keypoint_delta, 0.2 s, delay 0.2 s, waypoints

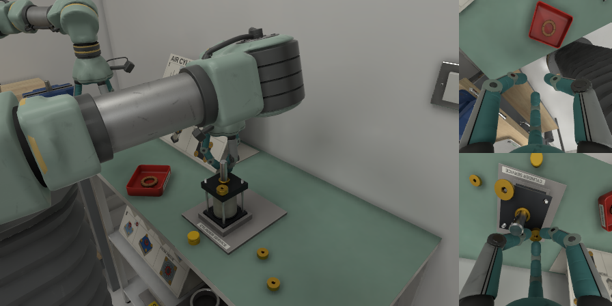R -21 424 680, 0 100 0, -45 0 89, 17, tips 0 -16 147, 15 8 146, -14 9 146. L -347 347 823, 0 100 -1, 70 0 -71, 34, tips 0 25 146, 21 -13 147, -22 -13 147. Base. Camera 566, -1 50 86, 100 3 0

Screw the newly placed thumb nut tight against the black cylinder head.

R500494500518500510482500490t500500501i499501500m499499501 L501500500502499496495500502t500500501i500500500m500500500 B500501500
